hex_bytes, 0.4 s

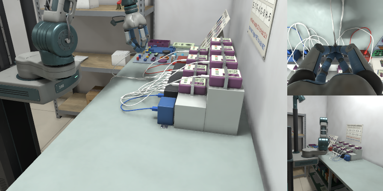R -18 303 1129, 22 97 -6, 84 -16 53, 4, tips 0 -13 157, 13 0 158, 0 10 157, -10 0 157. Base. Camera 1276, 0 44 90, 100 1 0

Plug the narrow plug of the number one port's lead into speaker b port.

5249AF9BA86E87380FFFF800800800800800800800800800800800800800800800
